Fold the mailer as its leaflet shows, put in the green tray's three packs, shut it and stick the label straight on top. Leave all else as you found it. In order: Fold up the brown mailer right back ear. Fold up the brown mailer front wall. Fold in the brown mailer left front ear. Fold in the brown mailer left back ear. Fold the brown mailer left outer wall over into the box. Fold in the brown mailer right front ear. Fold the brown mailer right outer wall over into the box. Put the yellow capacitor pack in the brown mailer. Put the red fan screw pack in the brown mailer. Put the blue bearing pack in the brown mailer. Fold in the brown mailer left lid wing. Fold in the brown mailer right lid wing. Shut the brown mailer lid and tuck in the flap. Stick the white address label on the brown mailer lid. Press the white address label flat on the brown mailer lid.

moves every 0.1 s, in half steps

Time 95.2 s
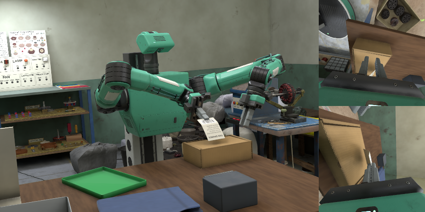C508 R541578674538542417517409462000e456526659 L579587682462591483541500409020e635533776

hold
R499502498
R503512492500498500500
R504526483 L493498499499500498500
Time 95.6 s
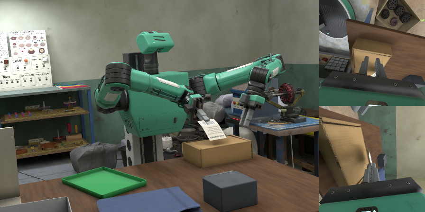C508 R541580672538542418518409462000e456527659 L579587681462591483541500409020e635533776

R503530486 L469500476504498490500
R500526494500498500500 L442500454509498479500
R494526502 L427502443513500473500e436450390
R492526507 L427502443512500471500
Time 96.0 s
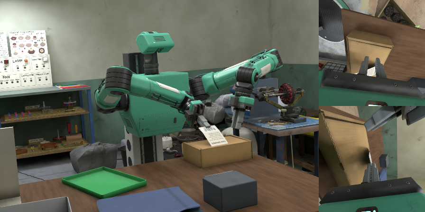C508 R541587671539542418518409462000e456530658 L568588672476596489542500409020e627526761

R494528511e515498505 L429502447513498473500
R496526512e520480511 L431500448511498474500
R496526510e516488508 L433504447511498474500
R493526509 L437512452510500477500
